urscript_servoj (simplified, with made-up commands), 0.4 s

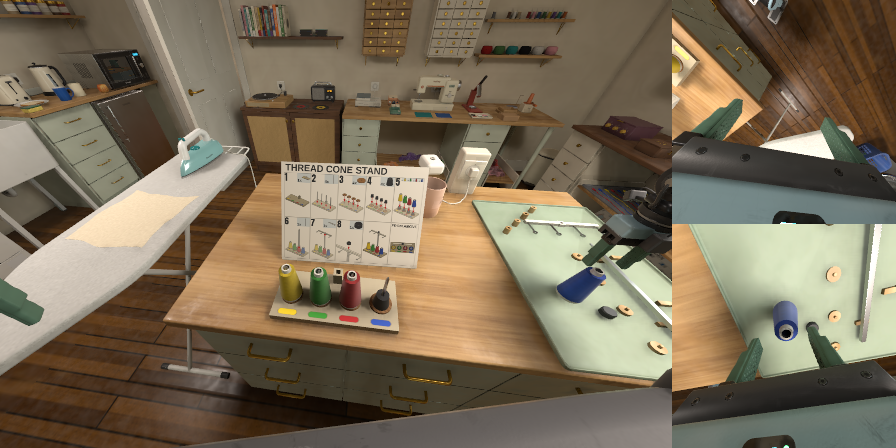R joints 124 78 -118 65 -82 83 -2, 415 -675 147, -2 0 -100, -21 -98 0, 64. L joints 132 89 -86 132 -69 111 -108, 281 396 311, 0 0 -100, -43 90 0, 110. Torso joints 478. Base. Camera 146 -8 566, 74 -7 -67, -10 -100 0
right: servoj([2.1687, 1.3573, -2.0634, 1.1357, -1.4360, 1.4484, -0.0309])
right: rq_move(107)
left: servoj([2.3112, 1.5493, -1.5043, 2.2985, -1.1977, 1.9392, -1.8773])
left: rq_move(0)
set_torso([0.478])
set_base([0.000, 0.000, 0.0000])

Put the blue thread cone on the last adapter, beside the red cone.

right: servoj([2.1481, 1.3451, -2.0653, 1.1018, -1.4233, 1.4322, -0.0547])
